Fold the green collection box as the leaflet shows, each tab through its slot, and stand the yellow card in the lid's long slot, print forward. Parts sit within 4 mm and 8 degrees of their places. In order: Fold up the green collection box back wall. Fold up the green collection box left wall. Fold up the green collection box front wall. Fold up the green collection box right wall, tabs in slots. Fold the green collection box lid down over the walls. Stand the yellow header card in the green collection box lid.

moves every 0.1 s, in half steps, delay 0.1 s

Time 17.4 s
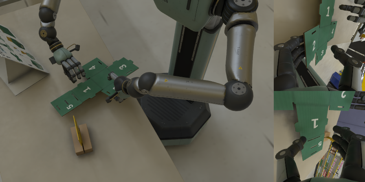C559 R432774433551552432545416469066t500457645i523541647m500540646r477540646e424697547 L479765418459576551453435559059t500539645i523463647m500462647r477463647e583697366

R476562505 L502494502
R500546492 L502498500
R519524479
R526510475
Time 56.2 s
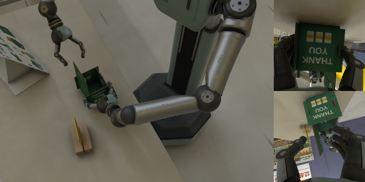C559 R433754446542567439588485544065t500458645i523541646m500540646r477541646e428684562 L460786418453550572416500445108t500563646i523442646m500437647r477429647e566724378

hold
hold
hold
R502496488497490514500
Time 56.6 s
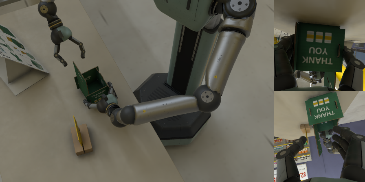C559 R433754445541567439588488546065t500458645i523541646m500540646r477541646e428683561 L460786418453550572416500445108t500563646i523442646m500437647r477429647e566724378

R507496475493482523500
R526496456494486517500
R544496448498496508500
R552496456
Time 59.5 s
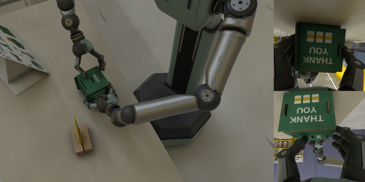C559 R453767438537570439584503554061t500462644i523541646m500540646r477541646e425687553 L460786418453550572416500445109t500564645i523442646m500438647r477432649e566724379

R498514500t500495501i500498500m500498500r500498500
R505512507t500504501i500495500m500495500r500495500
R515508515t500509500i500491500m500491500r500491500 Lr500499500
R522506523t500511500i500489500m500489500r500489500
R527502528t500507499i500498500m500498500r500498500
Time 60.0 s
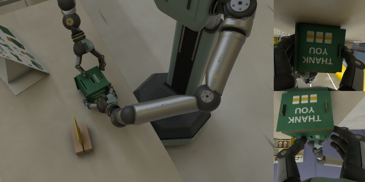C559 R455767440537570439584503554057t500460645i523535646m500535647r477535647e426687554 L460787418453550573416500445108t500564645i523442646m500437647r477433648e566724379

R519488528t500520496i500493499m500492499r500492499 Lm500512503r500502501
R505472524t500531490i500486497m500486497r500486497
R488462498502502498500t500531489i500483496m500483496r500483496
R480466469504504499500t500493503i500501501m500502501r500502501e491476467
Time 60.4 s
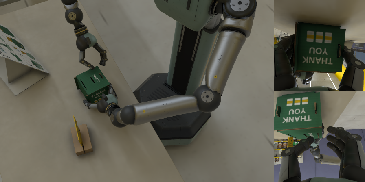C559 R457763445538570440584501554022t500483640i523524645m500523645r477523645e428687560 L460787418452550572416500445109t500564645i523442646m500437647r477432648e566724379

R475476435506506499500
R475490413506506499500
R479496404506508499500
R477496403506508499500
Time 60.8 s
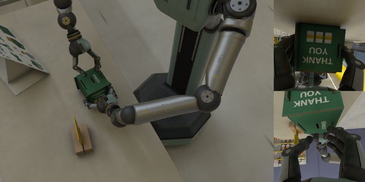C559 R451759430536573441587497550036t500473645i523527646m500527646r477527646e424683548 L460787418453550573416500445109t500564645i523442646m500437647r477433648e566724379

R477496405504508501500e495484397
R477496407504510501500e500490404
R479496408506510501500e506494403
R479498408506508499500
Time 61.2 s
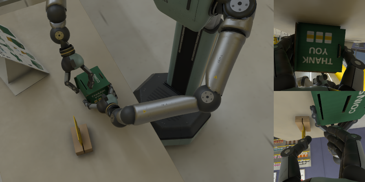C559 R446758409532575442590495544039t500471645i523528646m500528646r477528647e422680527 L460787418452550572416500445109t500564645i523442646m500437647r477433648e566724378

R478498410504508501500
R478498412504508501500
R477498413506508501500
R480498418504508501500
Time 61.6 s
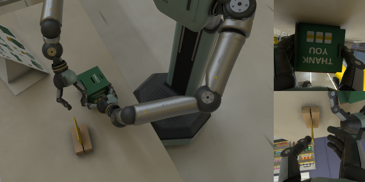C559 R440758389530577444592493539039t500471645i523528646m500528646r477528647e426680506 L460787418452550572416500445109t500564645i523442646m500437647r477433648e566724378

R490500451502506500500
R497498485 L504506501
R500498502
hold
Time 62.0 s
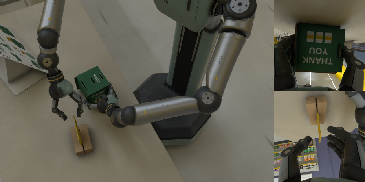C559 R438758380528578444593492536039t500471645i523528646m500528646r477528647e430681494 L460787418452550573416500445109t500564645i523442646m500437647r477433648e566724378

hold
hold
hold
hold
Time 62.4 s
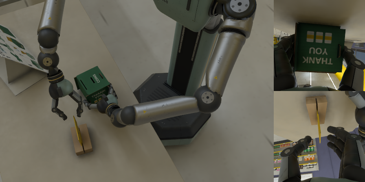C559 R438758380528578444593492536039t500471645i523528646m500528646r477528647e430681494 L460787418452550572416500445109t500564645i523442646m500437647r477433648e566724378

R500500502
hold
R502500500
hold
R505506495t500504500i500497500m500497500r500497500
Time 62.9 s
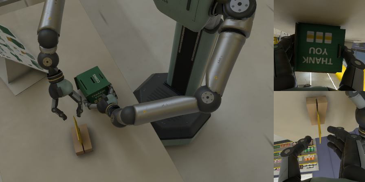C559 R438758380528578444593492536039t500471645i523528646m500528646r477528647e430681494 L460787418452550572416500445109t500564645i523442646m500437647r477433648e566724378

R511520486t500505500i500496500m500495500r500495500
R515530479t500505500i500496500
R513530478t500505500i500496500m500495500r500495500
R512526482t500505500i500496500m500495500r500495500
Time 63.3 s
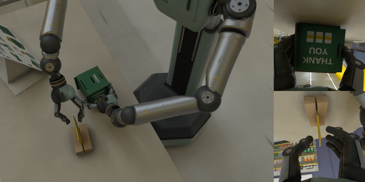C559 R440763376528578444593492536030t500475645i523524646m500523646r477523647e431683491 L460787418452550572416500445109t500564645i523442646m500437647r477433648e566724378

R512524484t500505500i500496500m500495500r500495500
R510522484t500505500i500496500m500495500r500495500
R511524486t500505500i500496500m500495500r500495500
R506516489t500505500i500496500m500495500r500495500 Lm500513502r500501500
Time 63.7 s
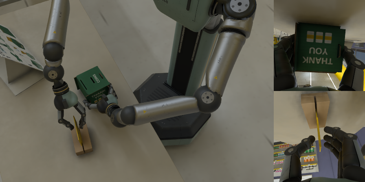C559 R442769372528578444593492536019t500481645i523519646m500518647r477518647e433687486 L460787418452550572416500445109t500564645i523442646m500437647r477433648e566724378

R505508495t500505500i500496500m500495500r500495500
Rt500505500i500496500m500495500r500495500
Rt500505500i500496500m500495500r500495500
Rt500505500i500496500m500495500r500495500
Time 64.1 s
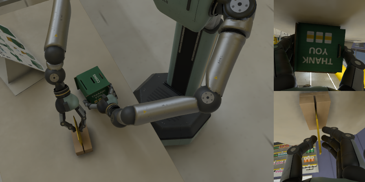C559 R443771371528578444593492536008t500486645i523515646m500512647r477512647e434689484 L460787418452550572416500445108t500564645i523442646m500437647r477433648e566724378

Rt500505500i500496500m500495500r500495500
Rt500505500i500496500m500495500r500495500
Rt500501500i500496500r500496500
Ri500495500m500500499r500499499
